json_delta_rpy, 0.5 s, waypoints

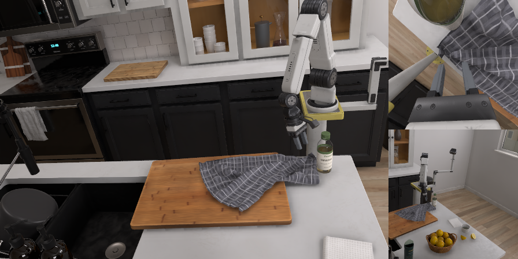R 381 -113 85, 15 26 -95, 77 -64 -6, 31. Camera 1486 -233 819, -84 -23 -49, -17 97 -16

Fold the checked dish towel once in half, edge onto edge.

{"arm": {"position": {"x": 2.4, "y": -5.5, "z": 6.1}, "rotation": {"roll": -1.2, "pitch": 1.0, "yaw": 0.0}}}
